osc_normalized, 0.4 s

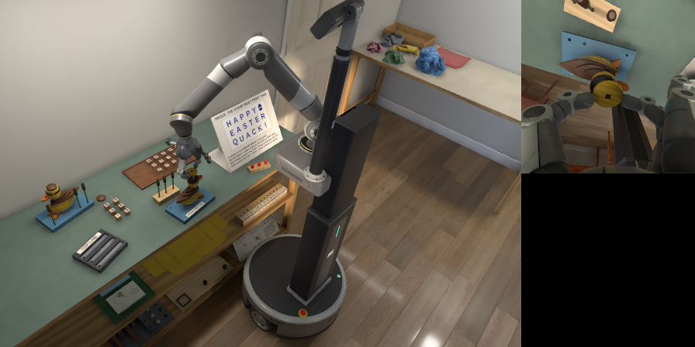R 405 396 1012, -10 -7 -99, 33 -94 3, 39, tips 0 -32 158, 30 105 172, 0 30 160, -30 95 176. Base. Camera -641 1210 2202, 47 -58 -67, -73 -68 8

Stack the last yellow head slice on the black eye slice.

[-0.028, 0.010, -0.004, 0.000, 0.000, 0.000, 0.68, 0.000, 0.000, 0.000, 0.000, 0.000, 0.000, 0.000, 0.000, 0.000, 0.000, 0.000, 0.000, 0.000, 0.000, 0.000]
